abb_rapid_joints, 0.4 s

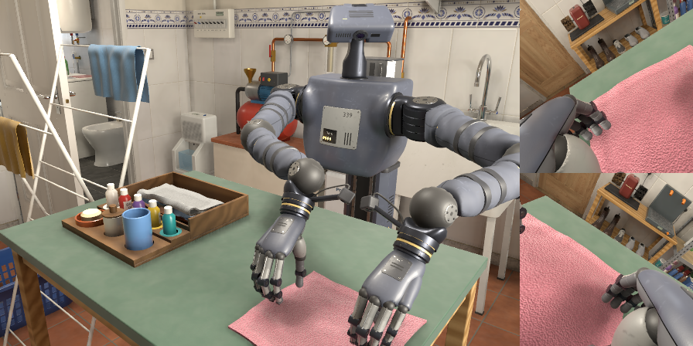R joints 82 -19 -85 43 46 -66 72, 648 208 36, 4 14 -99, 100 -1 4, 56, tips 15 11 125, 21 82 126, 4 82 125, -13 83 122, -28 85 109. L joints 79 61 -83 79 78 -47 23, 659 380 37, 4 -14 -99, -100 2 -4, 56, tips 15 -11 124, 21 -82 125, 3 -83 126, -13 -83 122, -27 -85 109. Torso joints 622. Base. Camera 1237 634 507, -73 -61 -32, -64 77 -1
T_ROB_R: MoveAbsJ [81.8,-19.4,-85.4,42.7,45.7,-66.2,72.4], vmax, fine, tool0;
T_ROB_R: g_MoveTo 56.3;
T_ROB_R: Set_thumb [15.1,11.0,124.7];
T_ROB_R: Set_index [20.6,82.2,125.6];
T_ROB_R: Set_middle [3.9,82.2,125.2];
T_ROB_R: Set_ring [-12.6,82.9,121.8];
T_ROB_R: Set_little [-27.9,85.2,108.8];
T_ROB_L: MoveAbsJ [79.5,60.6,-83.0,79.3,78.5,-47.2,22.8], vmax, fine, tool0;
T_ROB_L: g_MoveTo 56.1;
T_ROB_L: Set_thumb [14.7,-11.3,124.3];
T_ROB_L: Set_index [20.7,-82.1,125.4];
T_ROB_L: Set_middle [3.5,-82.6,125.5];
T_ROB_L: Set_ring [-12.8,-82.8,121.8];
T_ROB_L: Set_little [-27.5,-84.9,109.3];
Set_torso [622.3];
Set_base [0.0,0.0,0.0];

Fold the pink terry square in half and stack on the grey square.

T_ROB_R: MoveAbsJ [80.0,-19.7,-86.2,41.7,44.3,-64.7,72.8], vmax, fine, tool0;
T_ROB_R: Set_index [20.6,82.4,125.6];
T_ROB_R: Set_middle [3.9,82.1,125.1];
T_ROB_R: Set_ring [-12.6,83.1,121.8];
T_ROB_L: MoveAbsJ [77.4,60.1,-83.2,78.6,77.7,-45.0,22.9], vmax, fine, tool0;
T_ROB_L: Set_thumb [14.8,-11.4,124.3];
T_ROB_L: Set_index [20.6,-82.3,125.4];
T_ROB_L: Set_middle [3.5,-82.7,125.5];
T_ROB_L: Set_ring [-12.8,-82.2,122.0];
T_ROB_L: Set_little [-27.3,-84.1,109.1];
